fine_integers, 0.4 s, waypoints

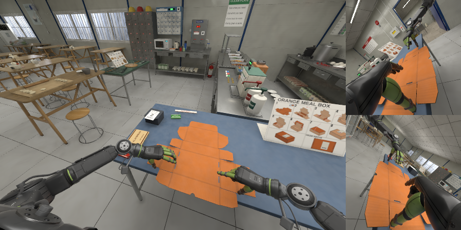R 399 -155 61, 15 41 -90, 31 85 43, 71, tips 15 -12 123, 15 105 124, 6 43 75, -10 40 66, -21 39 59. L 397 160 61, 15 -42 -90, -29 85 -44, 96, tips 15 13 123, 21 -106 124, 4 -106 125, -13 -107 122, -28 -104 102. Base. Camera 102 25 626, 76 23 -61, 29 -96 0
39861,-15531,6093,5230,29455,6701,7124,1529,-1192,12307,1479,10536,12364,638,4328,7465,-1015,3963,6633,-2131,3872,5945,39711,15984,6149,-4868,29449,-6884,9600,1505,1264,12287,2109,-10569,12422,400,-10624,12529,-1252,-10688,12155,-2812,-10440,10220,0,0,0

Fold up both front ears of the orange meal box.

39727,-15852,5522,5259,29239,7313,7093,1510,-1215,12298,1530,10565,12419,640,4327,7456,-992,3995,6688,-2072,3880,5947,39662,16274,5641,-4957,29251,-7467,9600,1594,1182,12285,2112,-10563,12425,400,-10616,12531,-1257,-10692,12153,-2816,-10435,10224,-11,4,2
